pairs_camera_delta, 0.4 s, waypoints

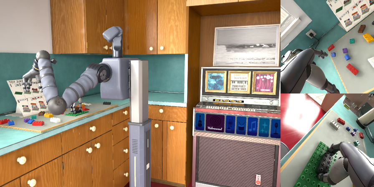R -476 127 1885, 5 99 12, -40 13 -91, 57, tips 15 10 124, 23 82 125, 6 82 125, -10 43 56, -22 42 51. L -629 -20 1483, 1 99 13, 91 5 -42, 96, tips 15 12 123, 24 -105 124, 6 -106 125, -10 -39 69, -21 -39 62. Base. Camera 413, -1 -99 -13

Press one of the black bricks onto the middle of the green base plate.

R: position x=+0 y=-2 z=+0 rotation rx=+0.1 ry=+0.0 rz=+0.0 grip=+3 thumb thumb_x=+0 thumb_y=-2 thumb_z=+0 index index_x=+0 index_y=+3 index_z=+0 middle middle_x=+0 middle_y=+2 middle_z=+0 ring ring_x=+0 ring_y=+0 ring_z=+0 little little_x=+1 little_y=-1 little_z=+1 | L: position x=-15 y=+16 z=+57 rotation rx=+0.1 ry=+9.3 rz=+1.3 grip=-8 thumb thumb_x=+0 thumb_y=-9 thumb_z=+2 index index_x=+0 index_y=+8 index_z=+1 middle middle_x=+0 middle_y=+8 middle_z=+0 ring ring_x=+0 ring_y=+0 ring_z=-3 little little_x=+0 little_y=-1 little_z=-2 | base forward=+0 left=+0 turn_left=+0.0
